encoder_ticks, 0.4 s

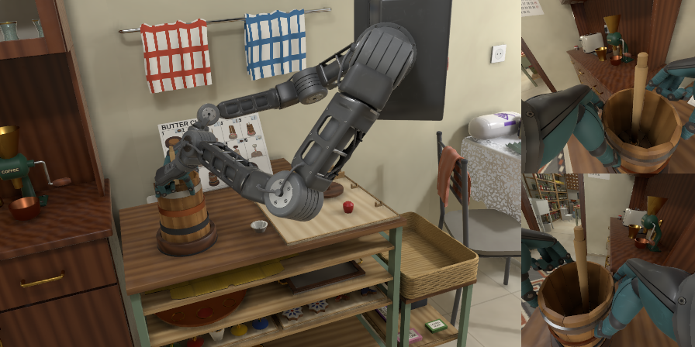R joints 56 13 -62 54 71 -44 13, 674 14 200, -17 40 -90, 93 37 -1, 59, tips 10 -2 124, 12 99 124, 7 44 70, -10 40 63. L joints 27 20 -34 90 13 -63 65, 638 121 201, 14 -39 -91, -93 -36 1, 61, tips 7 5 123, 13 -99 126, 6 -44 70, -10 -40 63. Torso joints 537. Base. Camera -45 1188 749, 33 -86 -38, -94 -32 -8
2686,2192,1341,2658,2851,1552,2196,59,10,-2,124,12,99,124,7,44,70,-10,40,63,2358,2279,1661,3071,2195,1330,2783,61,7,5,123,13,-99,126,6,-44,70,-10,-40,63,537,0,0,2048

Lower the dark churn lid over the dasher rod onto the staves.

2686,2198,1350,2649,2865,1548,2173,64,13,-7,124,13,102,125,7,44,73,-10,40,64,2347,2293,1669,3085,2202,1331,2780,65,13,8,124,13,-100,125,6,-44,73,-10,-40,65,537,0,0,2048
